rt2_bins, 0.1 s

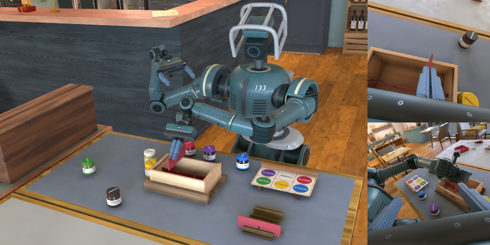R 289 -225 330, 35 88 -33, 92 -39 -7, 110. L 547 -61 126, 68 15 -72, 21 -98 -1, 2. Base. Camera 1530 836 840, -70 -59 -40, -63 78 -5

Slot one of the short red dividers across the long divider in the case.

0 128 128 128 128 128 128 0 128 128 125 128 128 128 255 128 128 128
